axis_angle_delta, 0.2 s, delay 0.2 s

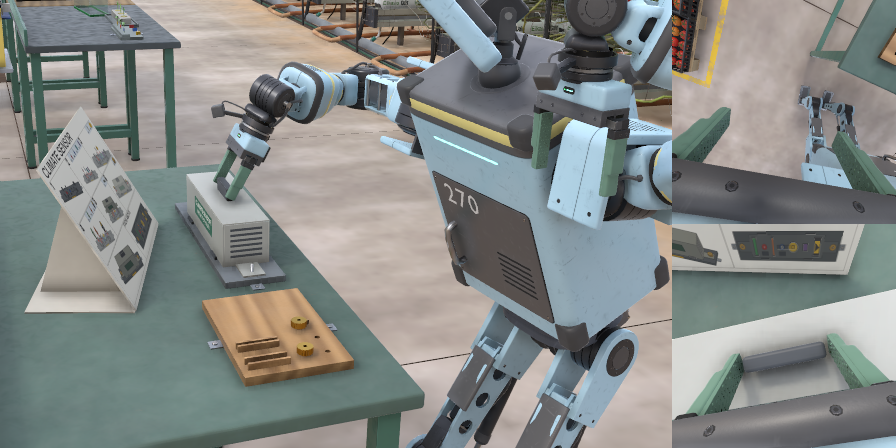R 368 -497 125, 46 -8 -88, -17 -99 1, 89. L 282 367 402, 0 0 -100, 0 -100 0, 110. Base. Camera 1115 1163 754, -49 -79 -36, -86 51 4

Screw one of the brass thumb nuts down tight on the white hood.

right position: 0.8 5.2 4.1; rotation: 0.15 0.83 0.54 4.0
left position: 0.0 0.0 0.0
base: 0.0 0.0 0.0
